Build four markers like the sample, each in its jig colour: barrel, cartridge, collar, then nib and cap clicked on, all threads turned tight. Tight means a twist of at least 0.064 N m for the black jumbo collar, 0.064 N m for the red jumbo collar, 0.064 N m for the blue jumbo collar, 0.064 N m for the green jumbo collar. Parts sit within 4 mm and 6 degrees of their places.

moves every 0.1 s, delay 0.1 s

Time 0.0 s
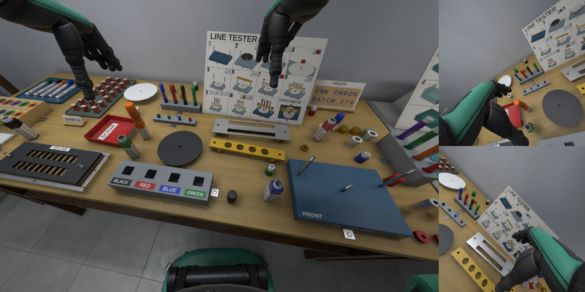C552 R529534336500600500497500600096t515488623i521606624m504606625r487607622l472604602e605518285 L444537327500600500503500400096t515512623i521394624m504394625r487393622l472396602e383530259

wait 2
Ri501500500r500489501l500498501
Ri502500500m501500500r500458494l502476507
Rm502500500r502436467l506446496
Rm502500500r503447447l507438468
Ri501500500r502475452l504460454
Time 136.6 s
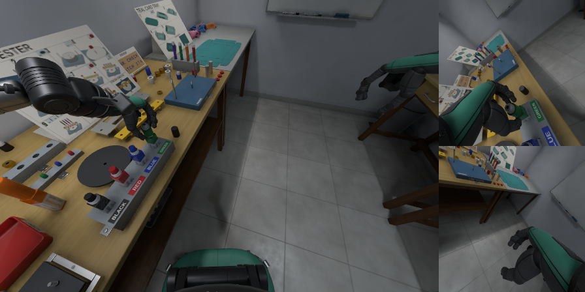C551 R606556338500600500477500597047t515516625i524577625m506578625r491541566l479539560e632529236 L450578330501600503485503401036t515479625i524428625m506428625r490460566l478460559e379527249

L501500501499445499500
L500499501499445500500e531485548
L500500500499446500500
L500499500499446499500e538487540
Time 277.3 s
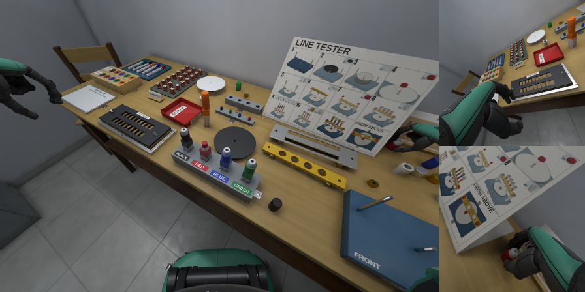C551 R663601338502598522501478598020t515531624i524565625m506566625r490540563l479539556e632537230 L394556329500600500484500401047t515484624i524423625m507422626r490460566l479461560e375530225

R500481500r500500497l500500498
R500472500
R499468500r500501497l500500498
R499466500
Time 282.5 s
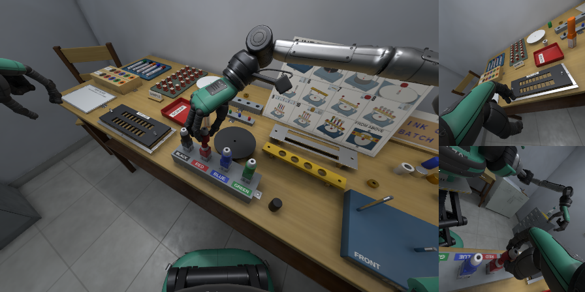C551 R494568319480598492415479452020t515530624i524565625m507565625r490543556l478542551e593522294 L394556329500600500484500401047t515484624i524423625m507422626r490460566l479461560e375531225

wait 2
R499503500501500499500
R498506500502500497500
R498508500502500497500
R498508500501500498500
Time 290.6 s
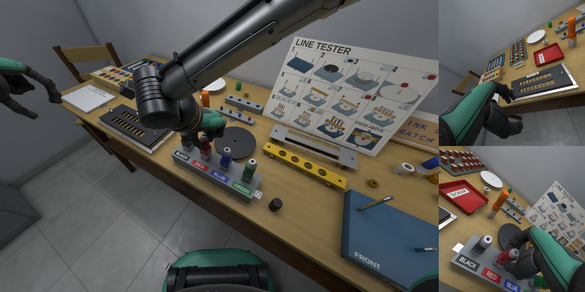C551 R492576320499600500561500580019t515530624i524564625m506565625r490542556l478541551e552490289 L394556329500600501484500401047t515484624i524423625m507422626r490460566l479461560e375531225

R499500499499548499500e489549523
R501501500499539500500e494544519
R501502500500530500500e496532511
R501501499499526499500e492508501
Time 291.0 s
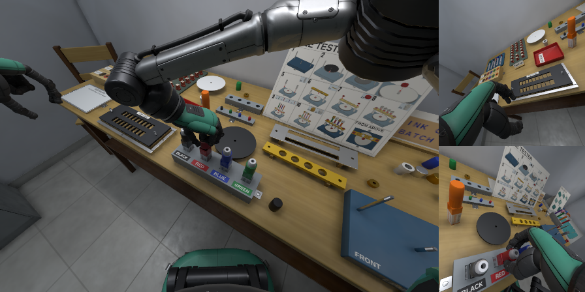C551 R493576319500600500597500523019t515530624i524564625m506565625r490542556l478541551e547507297 L394556329500600500484500401047t515484624i524423625m507422626r490460566l479461560e375531225

R501501498499525499500e477471484
R501500499500526500500e466452471
R501498501501524500500e467463471
R501498502501514501500
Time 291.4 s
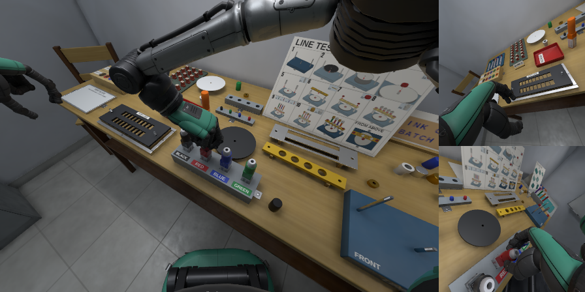C551 R493577319501600499599499484019t515530624i524564625m506565625r490542556l478541551e538500292 L394556329500600500484500401047t515484624i524423625m507422626r490460566l479461560e375531225

Re496494495
hold
hold
R500499500499496500500t502509498i499495499m500495498r500501500
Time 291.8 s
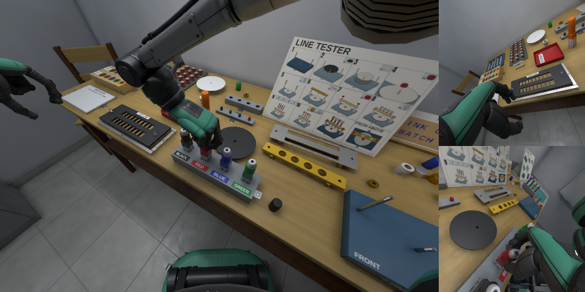C551 R493577319500600500596500472020t515530624i524564625m506565625r490542556l478541551e533495288 L394556329500600500484500401047t515484624i524423625m507422626r490460566l479461560e375531225

R500499500499490500500t500502500i500499500m500499500r500501500e505502503
R500500499500474500500t500499500i500501500m500501500r500499500e516505509
R500501499500458500500t499499500i500501500m500502500r500499500e528510515
R499499500500450501500t499498500i500502500m500503500e535515518
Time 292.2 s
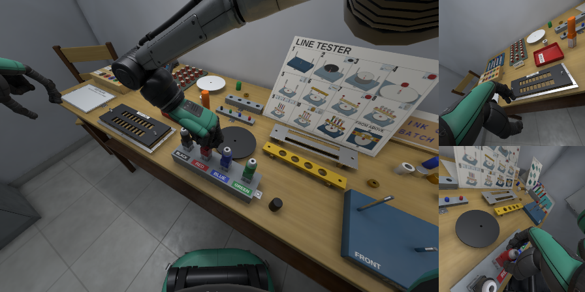C551 R493576319500600499600500491022t516529624i524565626m506565626r490543556l478541551e537496290 L394556329500600500484500401047t515484624i524423625m507422626r490460566l479461560e375531225

R498499500500449501500t499498500i500503500m500503500e534511513
R499499500501449501500t499494500i500506500m500505500r500499502l500499501e534504507
R499500499501449500500t500495500r500499506l501498505
R499499499500449500500
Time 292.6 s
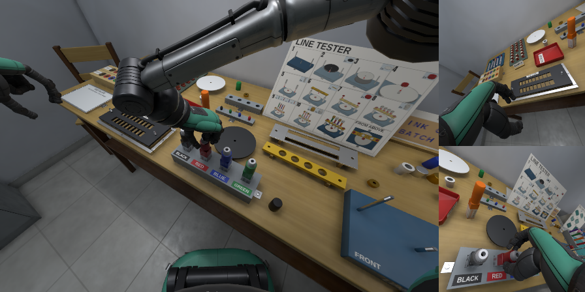C551 R492576319500600499578501562028t515526624i524569626m506569626r490542556l478541551e552500295 L394556329500600500484500401047t515484624i524423625m507422626r490460566l479461560e375531225

R500500499500449501500l501498504e542493495
R501500500500449501500r500500502l500500504
R501500500500449501500r500500502
R501500499500449501500e549508491
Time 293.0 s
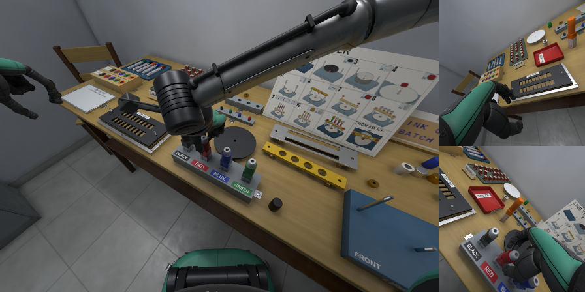C551 R492576319500600500522500597035t515522624i524572626m506572626r490541562l479539556e569498294 L394556329500600500484500401047t515484624i524423625m507422626r490460566l479461560e375531225

R501500499500449501500r500500502l500500502
R501500500500451501500r500500502e538511489
R501500501499454501500
R501499502499458501500
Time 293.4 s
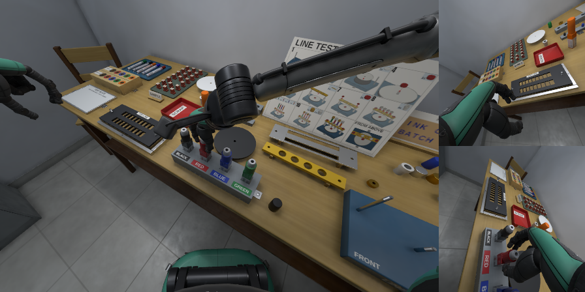C551 R492577319501600500448500586035t515522624i524572626m506572626r490541564l478539559e588502290 L394556329500600501484500401047t515484624i524423625m507422626r490460566l479461560e375531225

R501500502499461502500
R500500501500462501500
R500500501500461501500
R501500501500460501500
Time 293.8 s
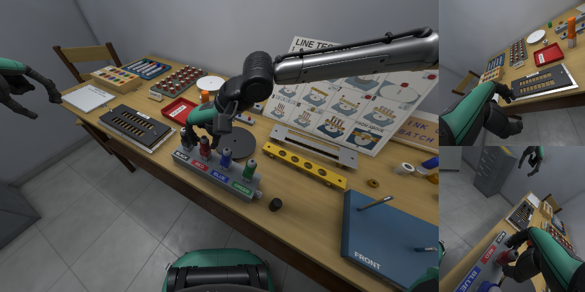C551 R493576319501600500405500532035t515522624i524572626m506572626r490541565l478539560e595510290 L394555329500600500484500401047t515484624i524423625m507422626r490460566l479461560e375531225

R501501501500457501500
R500501500500452500500
R500500500500449500500e467520518
R500500500500448500500
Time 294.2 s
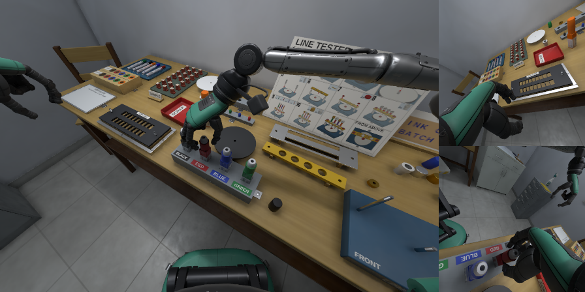C551 R493577319500600500405500469035t515522624i524572626m506572626r490541565l478539560e590524295 L394555329500600500484500401047t515484624i524423625m507422626r490460566l479461560e375531225

R500500500500448500500e456508515
R500501500500448500500
R500500501501454500500e456501509
R500500501501464500500
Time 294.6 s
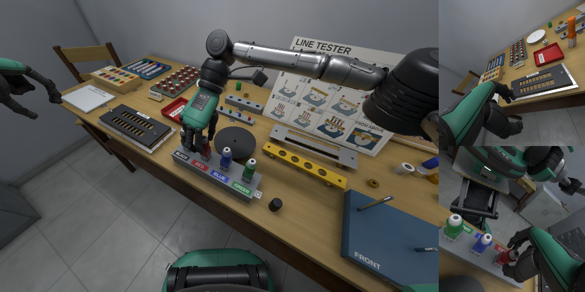C551 R493577319499600499454499411035t515522624i524572626m506572626r490541565l478539560e572529301 L394556329500600500484500401047t515484624i524423625m507422626r490460566l479461560e375531225

R500500500501477499500
R500500500500490499500
hold
hold
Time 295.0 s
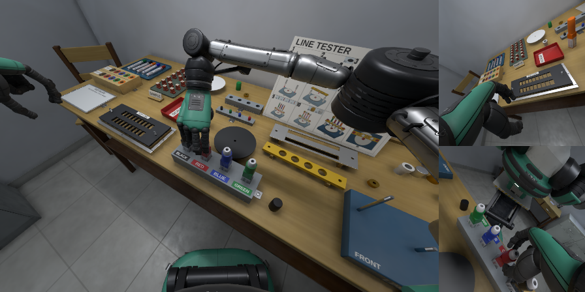C551 R493577319500600499489499401035t515522624i524572626m506572626r490541565l478539560e563529303 L394555329500600500484500401047t515484624i524423625m507422626r490460566l479461560e375531225

hold
R500499500501500500500t500505500i500494500m500494500
R501499500
Rt500505500i500494500
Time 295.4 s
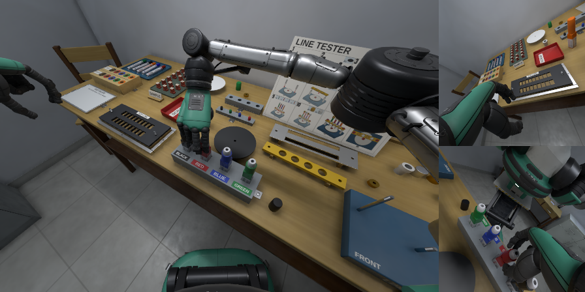C551 R493577319500600500490500401030t515524624i524569626m506569626r490541565l478539560e562529303 L394555329500600500484500401047t515484624i524423625m507422626r490460566l479461560e375531225

Rt500504500i500494500m500494500
R500499500500503500500t500504500i500494500m500494500
R500499500500509500500t500499500i500494500m500499500
R500500500500526500500t500503499i499498499m500498499e524497497
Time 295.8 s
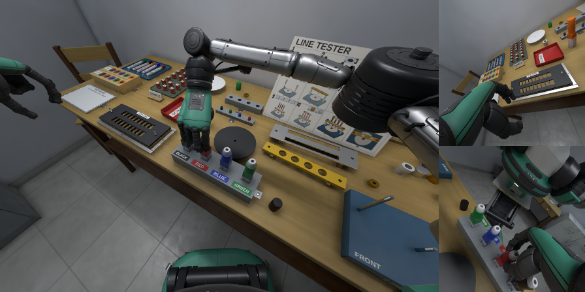C551 R493576319500600500486500401022t515527625i524563626m506564626r490541565l478539560e563529303 L394555329500600500484500401047t515484624i524423625m507422626r490460566l479461560e375531225

R501500500500543499500t501510498i499497499m500496498r500500499l501500499
R501500500500550500500t502516496i499496498m500493497r500500497l501500497e547496490
R501500500500552500500t502517495i499494498m499491496
R500499500500552500500i499493498r500500497e545490483
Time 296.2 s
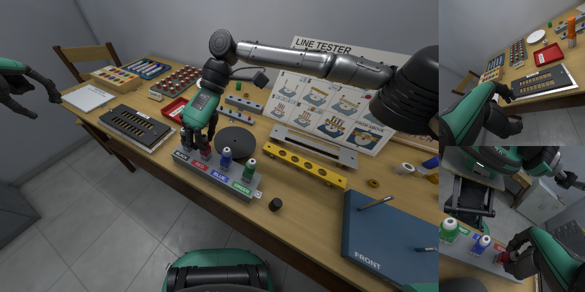C551 R493577319501600500431501427020t515529624i524562625m507565626r490541564l479539558e577528300 L394555329500600500484500401047t515484624i524423625m507422626r490460566l479461560e375531225

R500499500500552500500m499490497r500500497l501500497
R500499499500551501500t501515496e530477482
R500499499500549501500r500500497e519465483
R500499500500545500500m500490496r499500497l500500498
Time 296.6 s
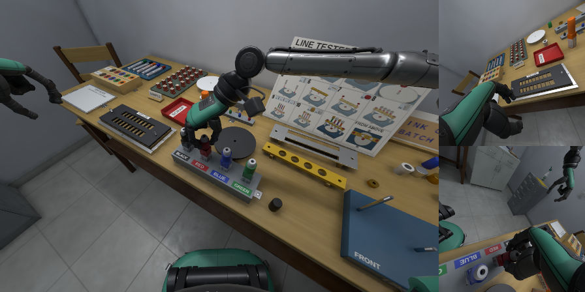C551 R493577319501600499400501495019t515529624i524562625m506564626r491541560l479539555e593522294 L394556329500600500484500401047t515484624i524423625m507422626r490460566l479461560e375531225

R500499500501540500500
R500499499500537500500
R500500499500538500500r500501498l500501498e491486499
R499500500500539499500e493505507
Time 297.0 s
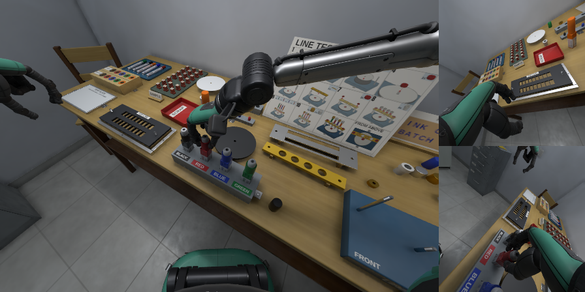C551 R493577319500600500415500552019t515529624i524561625m506564626r490540558l479539553e594506289 L394556329500600500484500401047t515484624i524423625m507422626r490460566l479461560e375531225

R499499501500543499500
R499499501500548499500
R499499500500551499500r500502499l500501499
R499499500501552499500
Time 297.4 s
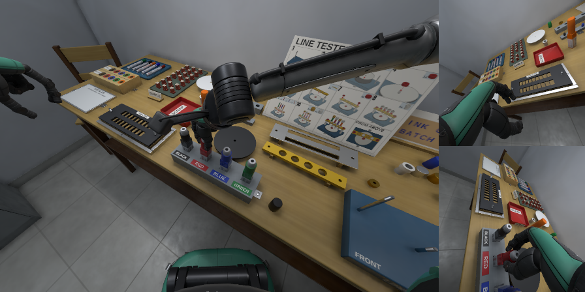C551 R493576319500600499456501590019t515529624i524561625m506564626r490541556l479540552e586506292 L394555329500600500484500401047t515484624i524423625m507422626r490460566l479461560e375531225

R499500501501552499500e450493511
R500500501500552499500
R500500500499552499500e452499505
R500501499499552499500e455500502
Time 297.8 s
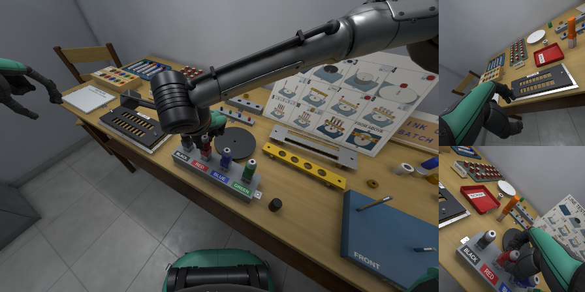C551 R493577320499600500540500592019t515529624i524561625m506564626r490543556l478541551e567504297 L394556329500600501484500401047t515484624i524423625m507422626r490460566l479461560e375531225

R501500500500552499500
R501499500500552499500e467506500
R501500499499546499500
R500499499500535499500e484515503
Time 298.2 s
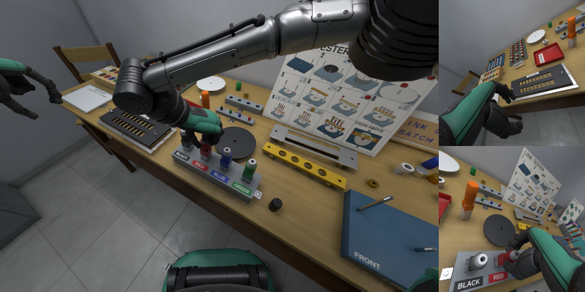C551 R493577320499600500589500546019t515529624i524561625m506564626r490543556l478541551e551505298 L394556329500600500484500401047t515484624i524423625m507422626r490460566l479461560e375531225

R500500500500527500500e493521506
R501501499499525500500e489500499
R502501499499525499500e474463480
R501499500500526499500e463452469
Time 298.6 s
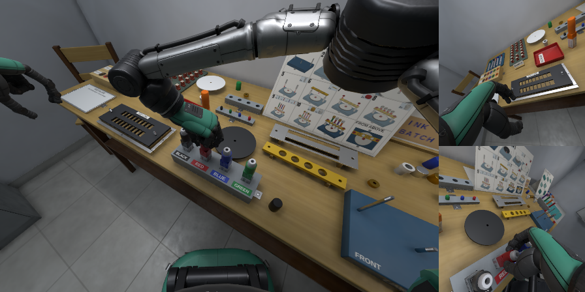C551 R493577319500600499600500501019t515529624i524561625m506564626r490543556l478541551e545509298 L394555329500600500484500401047t515484624i524423625m507422626r490460566l479461560e375531225

R500498501501522500500e470467473
R500498501500511501500
hold
hold
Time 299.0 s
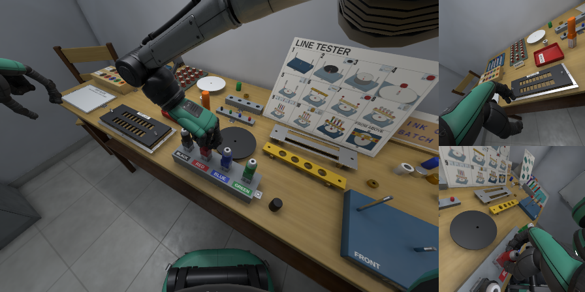C551 R493577320500600500596500472019t515529624i524561625m506564626r490543556l478541551e534496289 L394556329500600501484501401047t515484624i524423625m507422626r490460566l479461560e375531225

R501500499500500500500
R500500499
hold
hold
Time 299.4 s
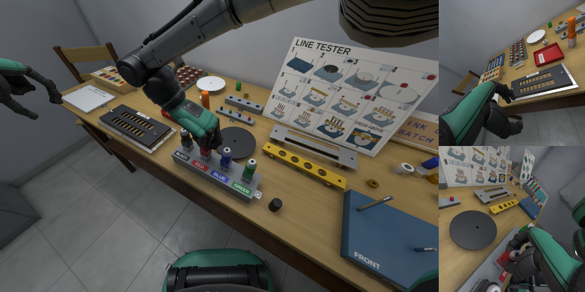C551 R493577320500600500596500472019t515529624i524561625m506564626r490543556l478541551e534496289 L394556329500600500484500401047t515484624i524423625m507422626r490460566l479461560e375531225

hold
R500500500500497500500t501509498i499496499m500495498
R500500500500490500500t500501500i500499500m500499500e503500501
R500499499500474500500t500499500i500501500m500501500e515503507
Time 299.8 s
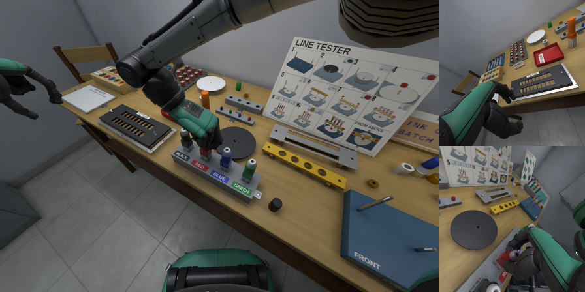C551 R493577320500600500597500476019t515528624i524561626m506564626r490543556l478541551e534496288 L394556329500600500484500401047t515484624i524423625m507422626r490460566l479461560e375531225

R500499499500457500500t500499500i500502500m500502500e527510515
R499499500500450501500t500498500i500502500m500502500e535515518
R499500500500449501500t500498500i500503500m500503500e534511513
R500500500500449501500t500493500i500509500m500507500r500499502l500499502e534502506
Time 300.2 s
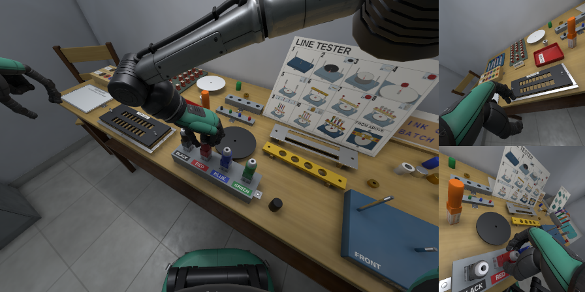C551 R493577319500600499596500528023t515526625i524563626m506566626r490543556l478541551e544499294 L394555329500600500484500401047t515484624i524423625m507422626r490460566l479461560e375531225

R499499499500449501500t500495500m500506500r500498506l501498505
R499499499501449501500t500497500m500504499r500499505
R500500499501449500500r500499503
R501500499500449500500r500498503l500500502e545498494
